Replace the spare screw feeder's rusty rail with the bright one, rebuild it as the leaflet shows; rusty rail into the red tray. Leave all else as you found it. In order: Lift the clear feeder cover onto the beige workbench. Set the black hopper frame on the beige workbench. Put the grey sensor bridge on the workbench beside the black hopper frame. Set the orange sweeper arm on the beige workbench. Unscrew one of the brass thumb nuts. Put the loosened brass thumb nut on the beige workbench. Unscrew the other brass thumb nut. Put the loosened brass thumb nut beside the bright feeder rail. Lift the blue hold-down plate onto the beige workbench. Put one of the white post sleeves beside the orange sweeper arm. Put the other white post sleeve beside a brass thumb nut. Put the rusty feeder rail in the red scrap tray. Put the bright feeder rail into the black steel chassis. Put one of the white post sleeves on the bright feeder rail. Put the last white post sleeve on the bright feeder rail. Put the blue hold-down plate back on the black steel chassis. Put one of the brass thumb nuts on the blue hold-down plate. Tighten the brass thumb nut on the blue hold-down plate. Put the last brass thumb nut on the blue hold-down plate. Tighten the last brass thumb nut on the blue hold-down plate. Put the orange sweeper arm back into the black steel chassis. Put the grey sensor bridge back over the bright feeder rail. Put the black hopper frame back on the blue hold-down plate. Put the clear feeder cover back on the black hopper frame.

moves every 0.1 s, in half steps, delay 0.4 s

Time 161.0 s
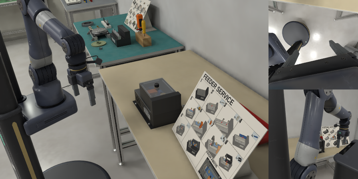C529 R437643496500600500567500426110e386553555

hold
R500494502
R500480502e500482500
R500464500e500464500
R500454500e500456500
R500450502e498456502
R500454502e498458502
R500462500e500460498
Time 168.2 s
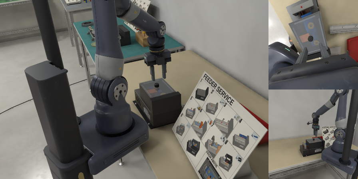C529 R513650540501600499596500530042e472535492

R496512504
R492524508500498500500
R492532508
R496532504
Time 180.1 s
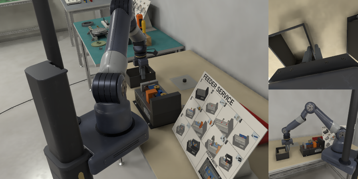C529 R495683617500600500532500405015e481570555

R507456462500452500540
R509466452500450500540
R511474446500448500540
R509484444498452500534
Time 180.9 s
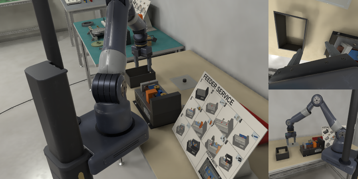C529 R497665605500600501577500436087e480555541

R511498440500450500500
R511500440500450500500
R511502440498450500500
R511504442498450500500
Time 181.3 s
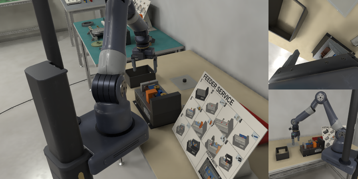C529 R499664593500600500595500469107e480550533

R511510446500452500500
R509518454500460500500
R505528472500476498500
R502536490
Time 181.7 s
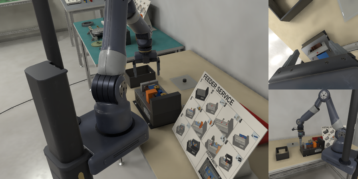C529 R501664580500600500600500508107e481545526

R500534498500498500500
R500524498
R500512498
R500506498500500500460
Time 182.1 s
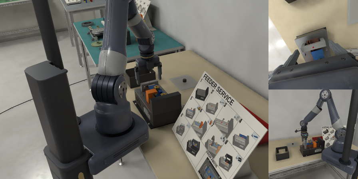C529 R503669572500600500595500531107e482544523

R500502500500500500460
R500500500500500500460
R500500498500500500460
R500500498500500500490
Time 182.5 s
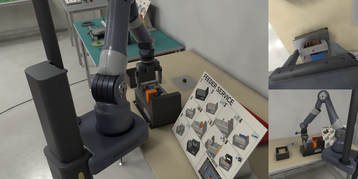C529 R503674572500600500595500532106e484547527

R500500498500500500490
R500500498500500500490
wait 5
R500480498
R500460498
R496452500500498500500
R488458508500490500500
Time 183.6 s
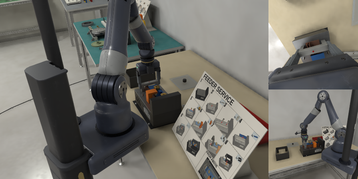C529 R503674572500600500595500532091e484547527

R469468529500474500500
R445482551500458500500
R426490568500444500500
R414494580500436500500
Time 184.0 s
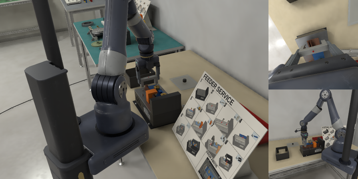C529 R502666573500600500594500533091e482544523

R410496584500432502500
R412498582500432502500
R412500580502434502500
R420506574502438502500
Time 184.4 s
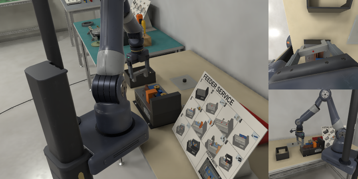C529 R489663585501600499577500564091e476545525

R433532562502440500500
R449562545502442500500
R469586529502442502500
R484596516500444502500
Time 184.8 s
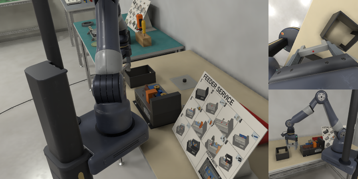C529 R470663603500600499536501593091e468550537

R494586506500452500500
R498560500502468500500
R500542498502482500500
R502530498502490500500
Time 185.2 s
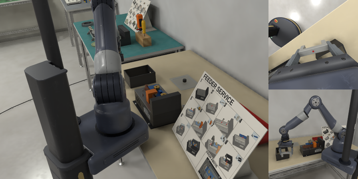C529 R460678613500600500491500600091e463561549

R502514498
hold
hold
R500500498500500500510
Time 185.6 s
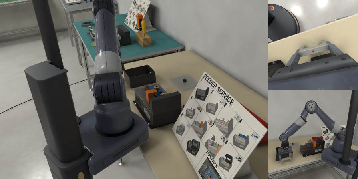C529 R459691613500600500469500595091e462569556

R500498498500500500509
hold
R502492498
R502472498
R502448496500506500500
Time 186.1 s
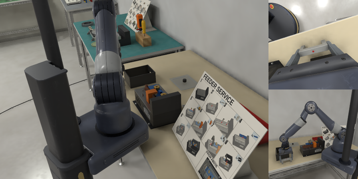C529 R459692613500600500468500595096e462570557

R504422490500536500500
R512408480500570500500
R527408455500594500500
R540418431500608500460
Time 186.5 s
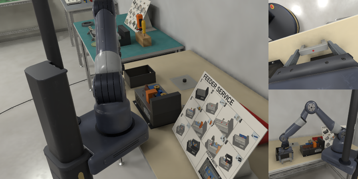C529 R459689613500600500468500595100e462569556

R548442413500610500460
R554462405500610500460
R560476401498610502461
R562486397498612502500
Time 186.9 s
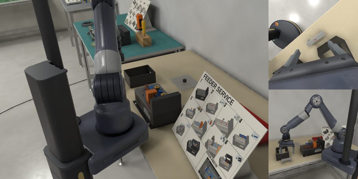C529 R462671608500600500515500599100e464557545

R562494395498612500500
R562498395498614498500
R560500399500610500500
R562502399500610500500
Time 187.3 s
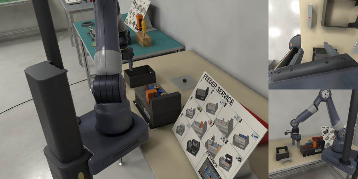C529 R474661589500600501584500554070e469545527

R562504395498612500500
R560506399498608500500
R550510417498590498500
R537516439498568498500
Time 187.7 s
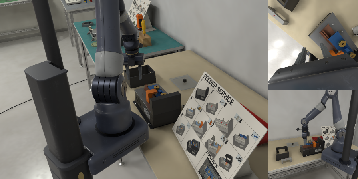C529 R487661566500600501596500472049e473539512

R521528468500540498500
R508540488500514500500
R502536498
R500526500
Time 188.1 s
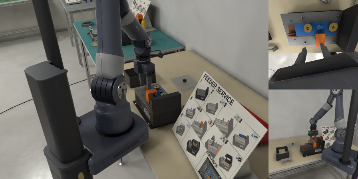C529 R499662545500600500548500412049e475536501

R500516500
R500508500500500498460
R500502498500500500460
R500500498500500500460
